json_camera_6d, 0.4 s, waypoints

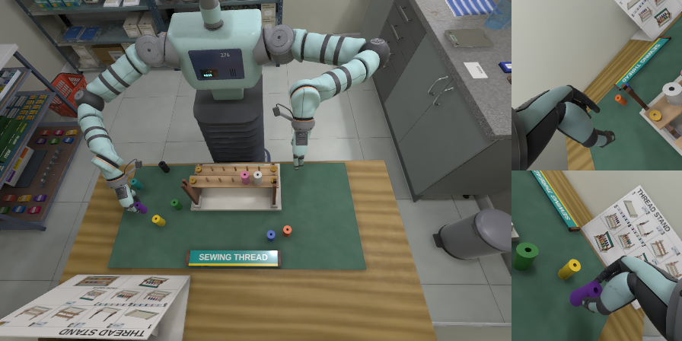R -441 134 868, 5 48 88, 24 85 -47, 13, tips 13 21 104, 13 56 105, 5 37 53. L 129 -32 744, 5 47 88, 1 -88 47, 25, tips 13 -13 104, 13 -65 105, 6 -37 62. Base. Camera 913, -5 -48 -88
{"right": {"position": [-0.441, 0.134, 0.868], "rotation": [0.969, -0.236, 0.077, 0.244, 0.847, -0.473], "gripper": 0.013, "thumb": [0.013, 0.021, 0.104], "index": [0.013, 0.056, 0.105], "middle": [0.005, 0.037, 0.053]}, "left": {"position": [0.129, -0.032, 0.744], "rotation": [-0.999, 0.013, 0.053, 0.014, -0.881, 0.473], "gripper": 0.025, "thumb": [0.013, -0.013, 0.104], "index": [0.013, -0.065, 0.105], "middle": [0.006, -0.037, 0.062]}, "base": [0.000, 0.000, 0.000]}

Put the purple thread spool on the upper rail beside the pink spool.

{"right": {"position": [-0.340, 0.016, 0.819], "rotation": [0.974, -0.218, 0.059, 0.220, 0.853, -0.473], "gripper": 0.000, "thumb": [0.015, 0.038, 0.099], "index": [0.016, 0.039, 0.099], "middle": [0.005, 0.037, 0.053]}, "left": {"position": [0.129, -0.032, 0.744], "rotation": [-0.999, 0.013, 0.053, 0.014, -0.881, 0.474], "gripper": 0.026, "thumb": [0.013, -0.012, 0.104], "index": [0.013, -0.065, 0.105], "middle": [0.006, -0.037, 0.062]}, "base": [0.000, 0.000, 0.000]}
